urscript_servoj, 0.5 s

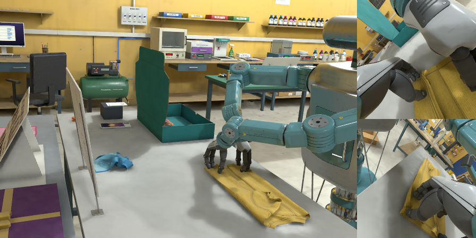R joints 96 56 -116 113 104 -33 -43, 406 -167 18, 0 0 -100, 9 100 1, 38, tips 15 20 124, 21 73 125, 4 74 125. L joints 77 -13 -80 45 83 -51 -30, 518 -176 19, 0 0 -100, -17 98 0, 38, tips 15 -20 124, 21 -73 125, 4 -74 125. Torso joints 278. Base. Camera 1131 968 568, -35 -90 -27, -94 35 5
servoj([1.6835, 0.9772, -2.0310, 1.9736, 1.8157, -0.5751, -0.7504]) # right
rq_move(154) # right
set_thumb([0.015, 0.020, 0.124]) # right
set_index([0.021, 0.073, 0.125]) # right
set_middle([0.004, 0.074, 0.125]) # right
servoj([1.3352, -0.2185, -1.4047, 0.7849, 1.4418, -0.8900, -0.5264]) # left
rq_move(154) # left
set_thumb([0.015, -0.020, 0.124]) # left
set_index([0.021, -0.073, 0.125]) # left
set_middle([0.004, -0.074, 0.125]) # left
set_torso([0.278])
set_base([0.000, 0.000, 0.0000])

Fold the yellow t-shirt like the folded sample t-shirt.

servoj([1.6777, 0.9686, -2.0320, 1.9673, 1.8117, -0.5694, -0.7477]) # right
rq_move(169) # right
set_thumb([0.015, 0.025, 0.124]) # right
set_index([0.021, 0.069, 0.125]) # right
set_middle([0.004, 0.069, 0.125]) # right
servoj([1.3374, -0.2161, -1.4193, 0.7802, 1.4591, -0.8806, -0.5333]) # left
rq_move(168) # left
set_thumb([0.015, -0.024, 0.124]) # left
set_index([0.021, -0.069, 0.125]) # left
set_middle([0.004, -0.070, 0.125]) # left
